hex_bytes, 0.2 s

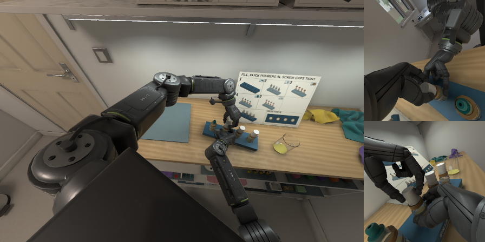R 247 573 376, 3 46 89, 100 0 -4, 31, tips 15 15 105, 20 59 105, 5 58 104, -8 36 47, -18 35 42. L 247 523 382, 1 100 -1, -59 1 81, 21, tips 15 -20 105, 20 -53 105, 5 -53 105, -9 -36 47, -18 -35 43. Base. Head 36 52. Camera 1481, 0 79 61, 100 0 0

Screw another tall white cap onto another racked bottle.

8008097DE80080080097D7FF7F380180682680480E8118038008008008008008008027F97D6800800800B7180D8118027FB7E880380F7E2802800800800800800800800800800800800
